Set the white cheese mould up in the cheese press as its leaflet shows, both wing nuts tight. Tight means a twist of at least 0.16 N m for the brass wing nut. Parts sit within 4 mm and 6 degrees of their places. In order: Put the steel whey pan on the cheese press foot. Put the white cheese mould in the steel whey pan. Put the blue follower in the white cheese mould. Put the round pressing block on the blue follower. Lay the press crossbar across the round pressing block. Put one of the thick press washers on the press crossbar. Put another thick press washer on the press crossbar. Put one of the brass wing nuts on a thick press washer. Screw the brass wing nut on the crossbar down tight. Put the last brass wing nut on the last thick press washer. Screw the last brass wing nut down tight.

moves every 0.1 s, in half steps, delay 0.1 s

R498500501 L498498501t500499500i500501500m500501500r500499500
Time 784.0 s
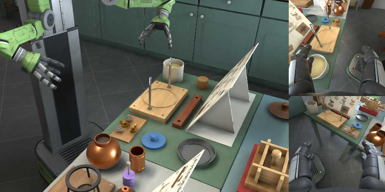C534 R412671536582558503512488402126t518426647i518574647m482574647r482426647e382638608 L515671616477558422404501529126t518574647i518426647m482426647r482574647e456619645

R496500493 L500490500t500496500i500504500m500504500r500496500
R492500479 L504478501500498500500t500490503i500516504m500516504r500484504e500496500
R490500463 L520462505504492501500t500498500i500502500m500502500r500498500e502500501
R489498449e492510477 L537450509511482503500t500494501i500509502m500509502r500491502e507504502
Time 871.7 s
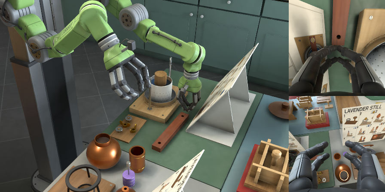C534 R495634453552577462440500420042t518471647i518529647m482529646r482471647e411628516 L546705529500600500413500549009t518514647i518489646m482489646r482513646e488623578

L457494431t500523500i500476500m500475501r500523501
L455498425i500484500
L454500425r500506500
L454498427
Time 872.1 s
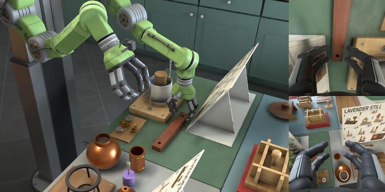C534 R495634453552577462440500420042t518471647i518529647m482529646r482471647e411628516 L538705514500600500413500549047t518532647i518469646m482469647r482531647e487620569

L455496431
L465498447
L476498465
L488498485
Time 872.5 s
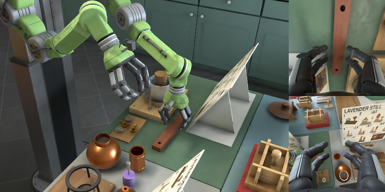C534 R495634453552577462440500420042t518471647i518529647m482529646r482471647e411628516 L530705502500600501413500549048t518532647i518468646m482468647r482532647e486616560

hold
hold
hold
hold
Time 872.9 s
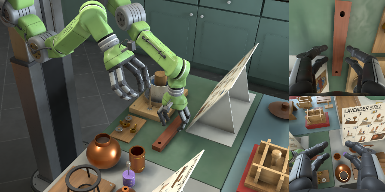C534 R495634453552577462440500420042t518471647i518529647m482529646r482471647e411628516 L530705502500600500413500549048t518532647i518468646m482468647r482532647e486616560

hold
L499498504
hold
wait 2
L495506505500504500500
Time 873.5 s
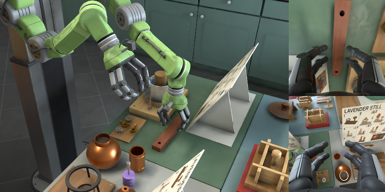C534 R495634453552577462440500420042t518471647i518529647m482529646r482471647e411628516 L530705502500600500413500549048t518532647i518468646m482468647r482532647e486616560

L492514508500508500500
L492526508
L495534505500504500500
L497530503
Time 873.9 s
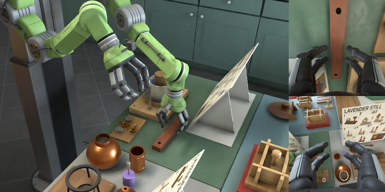C534 R495634453552577462440500420042t518471647i518529647m482529646r482471647e411628516 L529711503500600500415500553048t518532647i518468646m482468647r482532647e486618560

L499520502
hold
hold
L499498502
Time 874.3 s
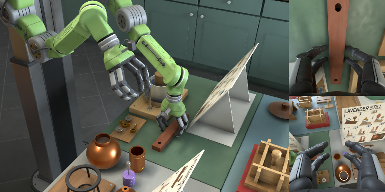C534 R495634453552577462440500420042t518471647i518529647m482529646r482471647e411628516 L529713503500600500415500553048t518532647i518468646m482468647r482532647e487618559

Lt500497500i500503500m500503500r500497500
Lt500492500i500508500m500509500r500491500
Lt500488500i500512500m500512500r500488500
Lt500488500i500512500m500513500r500488500
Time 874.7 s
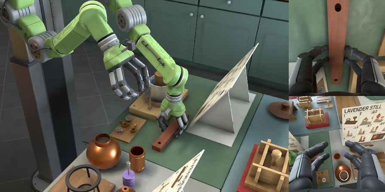C534 R495634453552577462440500420042t518471647i518529647m482529646r482471647e411628516 L529714503500600500415500553035t518525647i518474647m482474647r482525647e487618559

Lt500499499i500501499m500503499r500498499
Lt500489495i500516494m500518493r500483493
Lt500478490i500532486m500533484r500468485
Lt500470486i500541479m500542477r500459478
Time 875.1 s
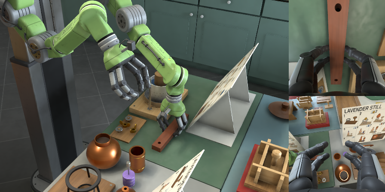C534 R495634453552577462440500420042t518471647i518529647m482529646r482471647e411628516 L529714503500600500415500553032t518524646i518476646m482476647r482524646e487618559

Lm500541478
Lr500460479
Lt501472487
Li500539480
hold
L499494502
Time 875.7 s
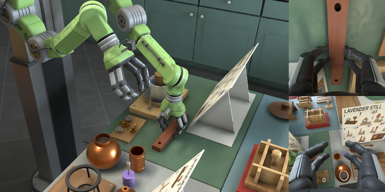C534 R495634453552577462440500420042t518471647i518529647m482529646r482471647e411628516 L529714503500600500415500553031t519523646i518476646m482476646r482523646e487618559

L499484502
L502472506
L509458520
L518446537500498500500
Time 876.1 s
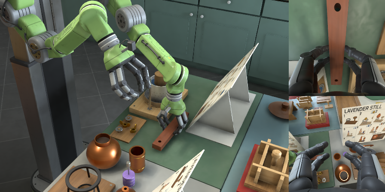C534 R495634452552577462441501420042t518471647i518529647m482529646r482471647e411628516 L529710503500600500415500553031t519523646i518476646m482476646r482523646e485618562

L525432556
L528424567500498500500e491508554
L524422574
L516422576502498501500
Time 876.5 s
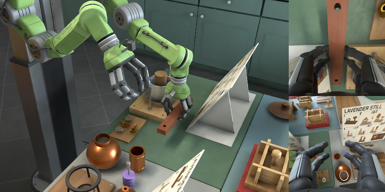C534 R495634453552577462441501420042t518471647i518529647m482529646r482471647e411628516 L535695515501600499415501552031t519523646i518476646m482476646r482523646e482620574

L508424577502496501500
L499424575
L490430573502498501500
L483432571502498501500
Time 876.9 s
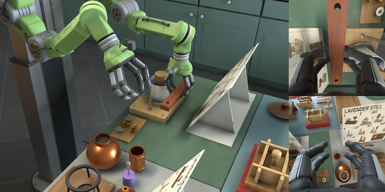C534 R495634453552577462441501420042t518471647i518529647m482529646r482471647e411628516 L535679531501600499414501551031t519523646i518476646m482476646r482523646e477618585

L473434571502496501500
L464436569e462488543
L455446566e461502541
L452454560501498502500e460508537
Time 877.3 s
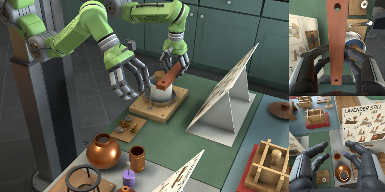C534 R495634453552577462441500420042t518471647i518529647m482529646r482471647e411628516 L529665545501600499413501549031t519523646i518476646m482476646r482523646e468616595

Re503500497 L452470552e463512532
Re502496499 L457484540e468512527
L469504525
L484516510
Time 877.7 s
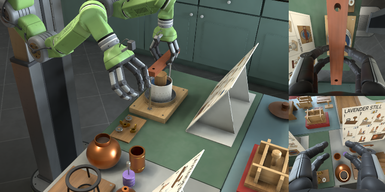C534 R495634453552577462441500420042t518471647i518529647m482529646r482471647e411628516 L520660555501600499412502548031t519523646i518476646m482476646r482523646e460619601

L493514504
L496506501502500501500
Lt499473488i501540479m501541478r501460480
L499498502
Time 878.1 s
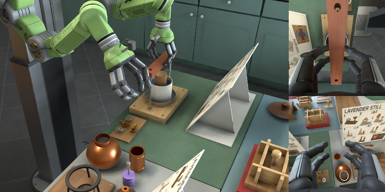C534 R495634453552577462441500420042t518471647i518529647m482529646r482471647e411628516 L519663556500600500412500548031t519523646i518476646m482476646r482523646e460620601

L499498502
L499506502
L498516501
L498522501500502500500
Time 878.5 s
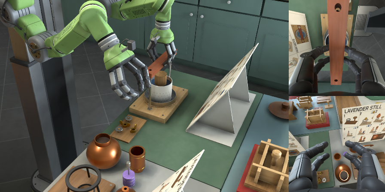C534 R495634453552577462440500420042t518471647i518529647m482529646r482471647e411628516 L519664556500600500412500548031t518523646i518476646m482476646r482523646e460621601

L498524501
L498524501
L499524502500500500500
L499524502
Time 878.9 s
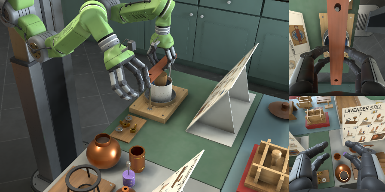C534 R495634453552577462440500420042t518471647i518529647m482529646r482471647e411628516 L519669556500600500413500549031t518523646i518476646m482476646r482523646e459624602

L498524501
L498518501
L498512501
hold
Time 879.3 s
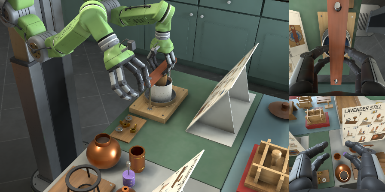C534 R495634453552577462440500420042t518471647i518529647m482529646r482471647e411628516 L519674556500600501413499549031t518523646i518476646m482476646r482523646e459626602

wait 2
Lt500479492i501531487m501532486r501469487
Lt500493498i500511497m500512497r500489497
Lt500501500i500500501m500500501r500500501
Lt500501500i500499500m500499500r500501500
L499502502t500501500i500499500m500499500r500501500
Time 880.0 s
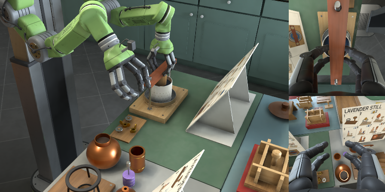C534 R495634453552577462440500420042t518471647i518529647m482529646r482471647e411628516 L519674555500600500413500549035t518526646i518474647m482474647r482526647e459626602

Lt500502499i500498499m500498499r500501499
Lt500505500i500495500m500494500r500506500
Lt500506501i500494500m500494500r500506500
Lt501504501i500496500m500496500
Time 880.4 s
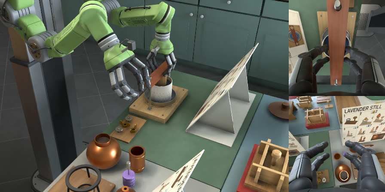C534 R495634453552577462440500420042t518471647i518529647m482529646r482471647e411628516 L519675556500600501413500549044t518530646i518470646m482469647r482530646e459626602

hold
R499500502 L498496501
R497508511 L498484501
R494518524501496502500 L498472501
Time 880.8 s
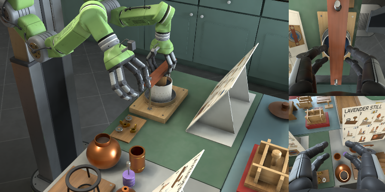C534 R495635454552577462441500419042t518471647i518529647m482529646r482471647e411628516 L519672555500600500413500549048t519532647i518468646m482468647r482532646e459625602

R491532546502486506500 L499460504
R490548565502476508500 L502454508t500503500i500497500m500497500r500503500
R490556571503464512500 L512458515500496500500t500509500i500492500m500492500r500508500
R490556571504454514500 L522466527502492499500t500511500i500490500m500490500r500510500
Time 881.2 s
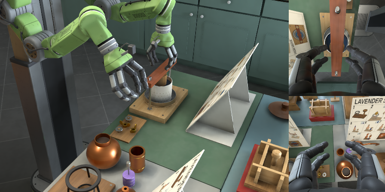C534 R493644466553580472455498411042t518471647i518529647m482529646r482471647e404630521 L520665557500600500412500548054t519535647i518465646m482465647r482535647e460621602

R490558571504448514500 L533474539501486498500i500492500r500508500
R491558569505448511500 L540482550503478495500t500503500
R489560569504448509500 L548486564504462491500
R489558569505448505500 L553492577505448486500
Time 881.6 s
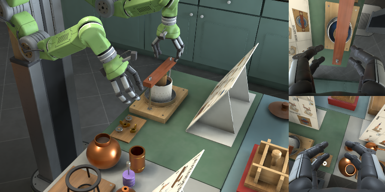C534 R492657481552585494491498400043t518471647i518529647m482529646r482471647e399632525 L529661568503600502405502532069t519543647i518458646m482458647r482542647e462618603

R489558569505448503500 L553496585506440482500
R489560567504448501500 L551500590505436480500
R489562567506446498500 L549506593502434477500
R491562567507448496500 L550508595500434475500
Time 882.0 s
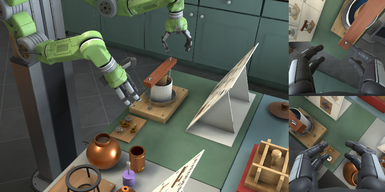C534 R489670496549585516530501405043t518471647i518529647m482529646r482471647e395634527 L541661587514599508402515486069t519543647i518457646m482458647r482543646e462620605

R492562564507448494500 L546512597498434476500
R490564565508448492500 L542514598497434474500
R490566563508448490500 L540514599495434472500
R491568560507452488500 L537516600493436473500
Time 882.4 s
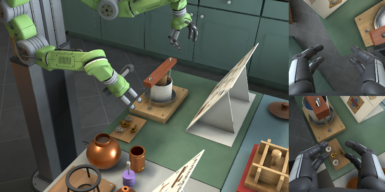C534 R487684511543582539564502423043t518471647i518529647m482529646r482471647e395638527 L551664608525596515424529441069t519543647i518457646m482458647r482543646e461624608

R492568556507460488500 L532518599492436471500
R491568552506470490500 L531520602490436470500
R493554535504482493500 L527520603488438468500
R494536518 L525522603485438467500
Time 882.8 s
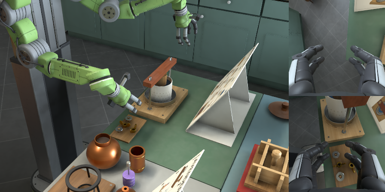C534 R486698522538577552580500440043t518471647i518529647m482529646r482471647e395641527 L558668630535591521466534412069t519543647i518457646m482458647r482543646e460627611

R497516505 L521524602485440465500
L519526603483440465500
L514528602480442464500
R498500501 L513530604480442464500
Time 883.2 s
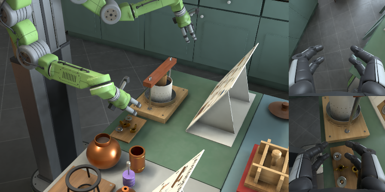C534 R486700522538576552580500441043t518471647i518529647m482529646r482471647e395641527 L562674652546585527515523404069t519543647i518457646m482458647r482543646e460631613

L506534602481448466500
L505534598481456468500
L501536584486468477500
L498534571492480486500
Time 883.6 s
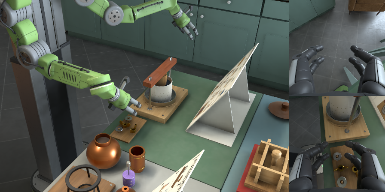C534 R486700523538576552580500441043t518471647i518529647m482529646r482471647e395641527 L564681673553578532548503412069t519543647i518457646m482458647r482543646e462634617

L496530549498490492500
L496524526
L498514509
L498504501
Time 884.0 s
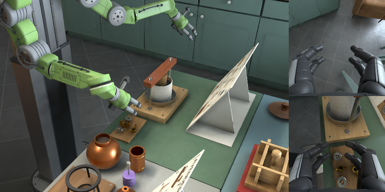C534 R486700523538576552580500441043t518471647i518529647m482529646r482471647e395641527 L564687680554577533552500415069t519543647i518457646m482458647r482543646e464635619

hold
hold
L498498501499500498500
L498498501
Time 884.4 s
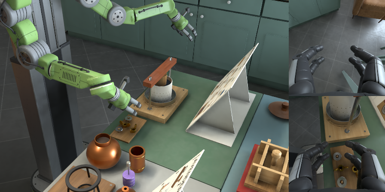C534 R486700523538576552580500441043t518471647i518529647m482529646r482471647e395641527 L564687680555577533552500415069t519543647i518457646m482458647r482543646e464635619

R498500499
R497500497
hold
hold
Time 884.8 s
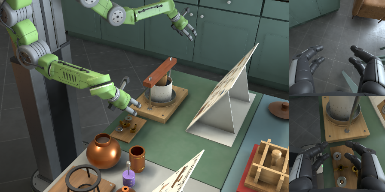C534 R486700522538576552580500441043t518471647i518529647m482529646r482471647e395641527 L564687680555577533552500415069t519543647i518457646m482458647r482543646e464635619

hold
R498508499
R498520499
R499530498
R499534498
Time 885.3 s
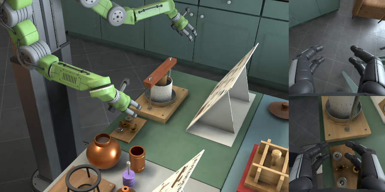C534 R486704522538576552580500441043t518471647i518529647m482529646r482471647e396642526 L564687680555577533552500415069t519543647i518457646m482458647r482543646e464635619

R498530499
R496522499
R498510499
R498502501
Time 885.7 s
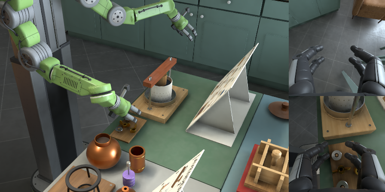C534 R486709522538576552580500441043t518471647i518529647m482529646r482471647e397643526 L564687680555577533552500415069t519543647i518457646m482458647r482543646e464635619

hold
Rt500503500i500497500m500498500r500504499
Rt500505500i500495500m500496500r500506500
Rt500505500i500495500m500496500
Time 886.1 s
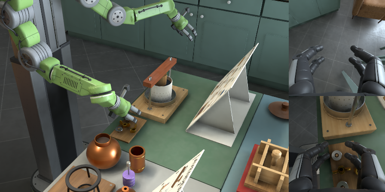C534 R486709522538576552580500441037t518474647i518527647m482527646r482474647e396643526 L564687680555577533552500415069t519543647i518457646m482458647r482543646e464635619

Rt500505500i500495500m500496500r500505500
Rt500505500i500495500m500496500r500506500
Rt500505500i500495500m500496500r500506500
Rt500505500i500495500m500496500r500505500
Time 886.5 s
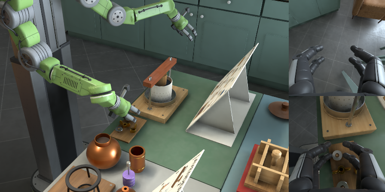C534 R486709522538576552580500441024t518481646i518520647m482522646r482480647e396643526 L564687680555577533552500415069t519543647i518457646m482458647r482543646e464635619

Rt500505500i500495500m500496500r500500499
Rt500505500i500495500m500501500r500500499
Rt500505500i500495500m500501500
Rt500505500i500495500
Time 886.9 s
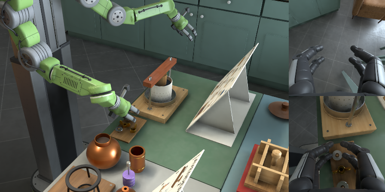C534 R486709522538576552580500441013t518486646i518515647m482523647r482479647e396643526 L564687680555577533552500415069t519543647i518457646m482458647r482543646e464635619

Rt500505500i500495500
Rt500505500i500495500
Rt500505500i500495500
Rt500505500i500495500
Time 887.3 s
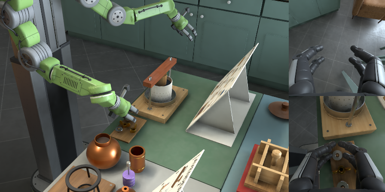C534 R486709522538576552580500441000t518493647i518509647m482523647r482479647e396643526 L564687680555577533552500415069t519543647i518457646m482458647r482543646e464635619

Ri500495500
Rt500506496i500489494m500488496r500512496
Rt500510494i500484491m500482494r500517494
Rt500502498i500495497m500494499r500506499
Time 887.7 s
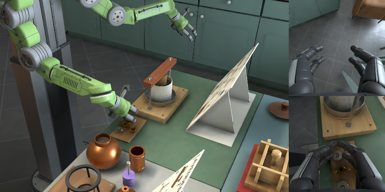C534 R486709522538576552580500441000t518495646i518506646m482520646r482481646e396643526 L564687680555577533552500415069t519543647i518457646m482458647r482543646e464635619

Ri500497498m500497499r500504499
Rt500501499i500498499r500504499
Rm500496499
hold
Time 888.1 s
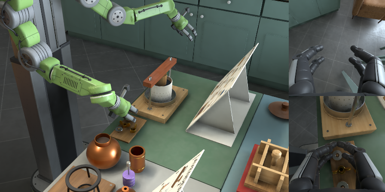C534 R486709522538576552580500441000t518494646i518507646m482521646r482481646e396643526 L564687680555577533552500415069t519543647i518457646m482458647r482543646e464635619

hold
hold
hold
hold
Ri500496499
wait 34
R498488501
R497476503
R491468521
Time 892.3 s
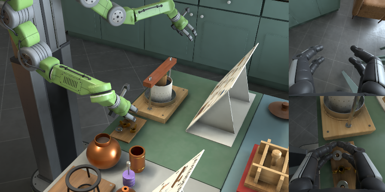C534 R486707522538576552580500440000t518494646i518507646m482521646r482481646e396643526 L564687680555577533552500415069t519543647i518457646m482458647r482543646e464635619

R484462543500502500500
R478452566500506500500
R476444583500508500500
R482442589500510500500
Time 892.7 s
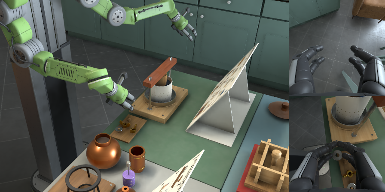C534 R482697535540577549578500437000t518494646i518507646m482521646r482481646e385639529 L564687680555577533552500415069t519543647i518457646m482458647r482543646e464635619

R490442587500510500500
R498446581502510499500
R504448578502510499500
R512450571502510499500
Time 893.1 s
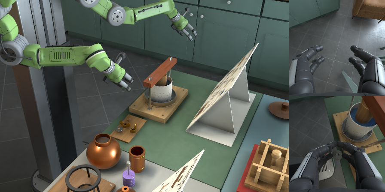C534 R481686553544578545573499431000t518494646i518507646m482521646r482481646e377635523 L564687680555577533552500415069t519543647i518457646m482458647r482543646e464635619

R520450567502510499500
R525452564502510499500
R532454560502510499500
R541456553502510499500
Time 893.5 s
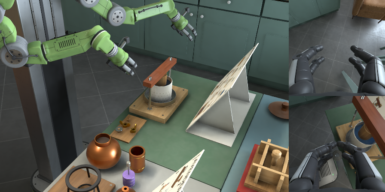C534 R487675567547577542567500426000t518494646i518507646m482521646r482481646e384635518 L564687680555577533552500415069t519543647i518457646m482458647r482543646e464635619

R547456546502508499500
R553460538500508500500
R558464532500510500500
R563466527500510500500
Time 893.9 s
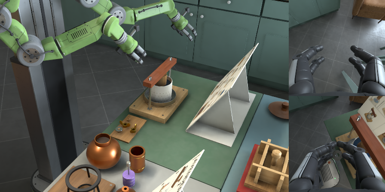C534 R499667576550577539561500421000t518494646i518507646m482521646r482481646e398635522 L564687680555577533552500415069t519543647i518457646m482458647r482543646e464635619

R568468522502510499500
R574472516501510498500
R579476508499510498500
R581482502499508498500
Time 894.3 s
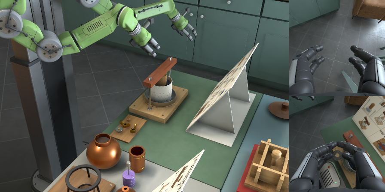C534 R515662580553577535555500417000t518494646i518507646m482521646r482481646e414633529 L564687680555577533552500415069t519543647i518457646m482458647r482543646e464635619

R580488496501508498500
R570496492
R555506490
R531514492500502500500
